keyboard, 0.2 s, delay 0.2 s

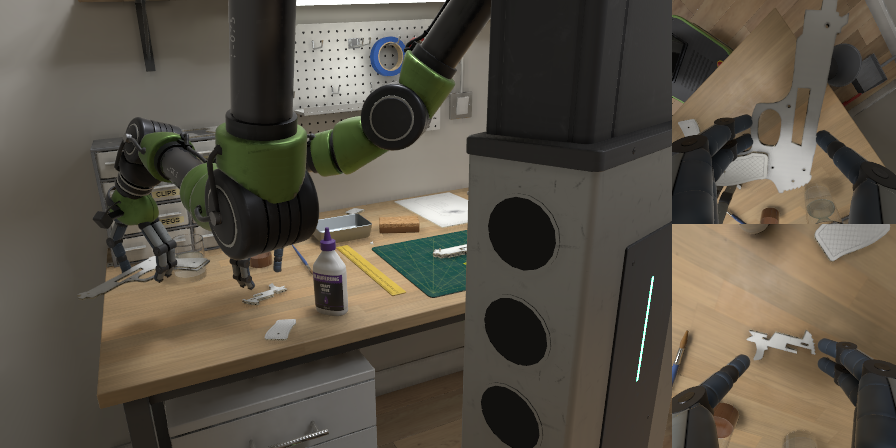R -178 436 995, -1 100 -1, -59 -1 -81, 74, tips 0 -46 145, 12 45 146, -12 45 147. L -362 353 851, 1 100 -2, -92 1 40, 67, tips 0 43 145, 12 -42 147, -12 -41 147. Base. Camera 491, -2 32 95, 100 5 0

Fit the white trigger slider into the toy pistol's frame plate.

L> x15
